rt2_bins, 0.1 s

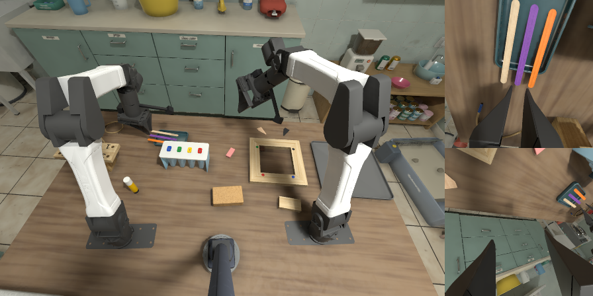R 467 -104 141, 29 57 -77, -64 72 29, 75. L 443 282 51, 0 14 -99, -99 13 2, 20. Camera -86 -1 637, 60 -1 -80, -2 -100 0

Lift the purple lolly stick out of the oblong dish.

0 128 129 129 129 127 129 0 128 128 127 128 128 129 187
